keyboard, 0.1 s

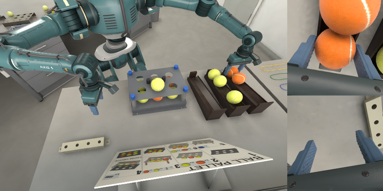R -219 465 326, -14 99 0, -4 0 -100, 70. L 495 579 610, 0 100 0, -99 0 -13, 64. Base. Camera 626, -4 79 62, 100 6 0

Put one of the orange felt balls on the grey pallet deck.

L> x9
